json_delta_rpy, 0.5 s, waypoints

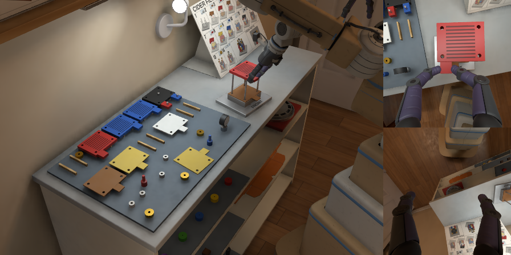R 387 -133 267, 0 0 -100, 0 100 0, 126, tips 0 -74 146, 0 74 147. L 421 267 137, 41 12 -91, 27 -96 0, 17, tips 0 15 145, 0 -18 145. Base. Camera -495 1073 871, 67 -41 -62, -52 -85 0

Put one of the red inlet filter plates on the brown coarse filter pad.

{"right": {"position": {"x": 0.0, "y": -0.2, "z": 0.0}, "rotation": {"roll": 0.1, "pitch": 0.0, "yaw": 0.0}}, "left": {"position": {"x": -0.6, "y": 0.6, "z": -29.6}, "rotation": {"roll": -0.1, "pitch": -0.1, "yaw": 0.0}, "grip": 0.02, "thumb": {"thumb_x": 0.0, "thumb_y": -34.1, "thumb_z": -21.1}, "index": {"index_x": 0.0, "index_y": 49.2, "index_z": -36.1}}}
